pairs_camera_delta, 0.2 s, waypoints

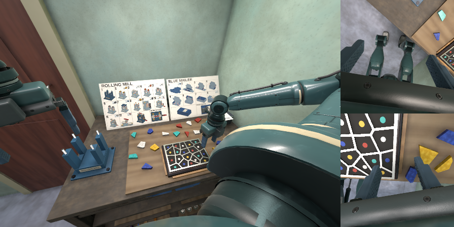R 186 138 549, -1 82 57, 86 -28 42, 58. L -286 62 255, 0 82 57, 75 -38 54, 110. Base. Head -41 35. Camera 533, 0 -82 -57

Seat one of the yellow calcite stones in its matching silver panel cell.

R: position x=+44 y=+11 z=+19 | L: position x=+0 y=+0 z=+0 | base forward=+0 left=+0 turn_left=+0.0
